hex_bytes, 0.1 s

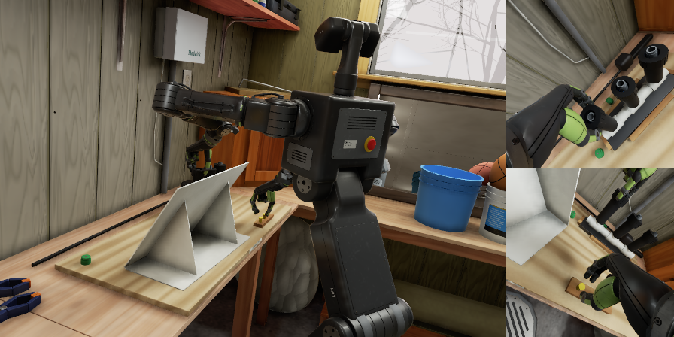R 97 512 1433, 0 100 0, -92 0 38, 25, tips 15 27 125, 24 67 125, 6 67 125, -10 40 66, -21 39 60. L -160 396 1491, 0 100 0, 79 0 -61, 45, tips 15 -16 124, 24 -76 126, 6 -77 125, -10 -43 56, -22 -41 51. Base. Camera 584, 3 24 97, 99 -12 0

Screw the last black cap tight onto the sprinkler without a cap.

800800800800800800BCB800800800800800800800800800800800800800800800800802826800800800AF2800800800800800800800800800800800800800800800800800800
